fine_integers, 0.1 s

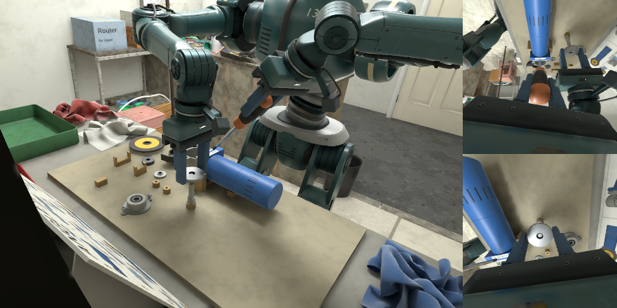R 489 25 102, 0 0 -100, 100 1 0, 49. L 385 89 229, 0 -62 -79, 97 -20 16, 29. Base. Camera 875 406 438, -71 -52 -47, -62 78 7
48859,2476,10200,22125,22261,10,4900,38498,8927,22906,20304,15647,-5371,2884,0,0,0

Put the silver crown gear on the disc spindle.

48859,2476,9700,22123,22262,18,3903,38490,8933,22933,20295,15641,-5376,0,0,25,1
